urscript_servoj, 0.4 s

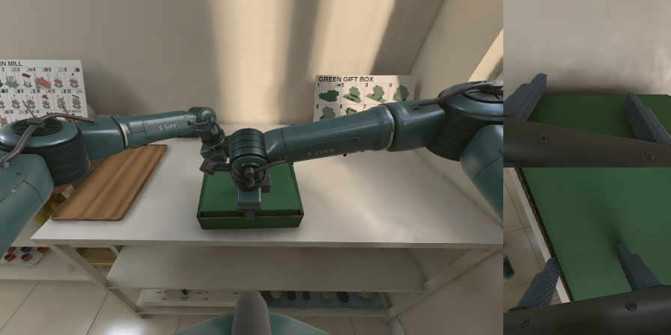R joints 100 14 -104 105 -103 77 2, 447 6 101, 34 0 -94, 94 2 34, 71. L joints 91 17 -105 57 -68 60 34, 621 60 61, 13 -34 -93, -3 -94 34, 96. Torso joints 338. Base. Head 0 39. Camera 114 0 477, 78 0 -63, 0 -100 0
servoj([1.7488, 0.2505, -1.8085, 1.8334, -1.8010, 1.3440, 0.0366]) # right
rq_move(90) # right
servoj([1.5889, 0.2921, -1.8411, 0.9868, -1.1925, 1.0447, 0.5859]) # left
rq_move(31) # left
set_torso([0.338])
set_base([0.000, 0.000, 0.0000])
set_head([-0.0006, 0.6807])

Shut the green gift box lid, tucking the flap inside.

servoj([1.7416, 0.2476, -1.7738, 1.7619, -1.6904, 1.3695, -0.0593]) # right
rq_move(88) # right
servoj([1.5891, 0.2921, -1.8403, 0.9859, -1.1917, 1.0450, 0.5848]) # left
set_head([-0.0020, 0.6805])
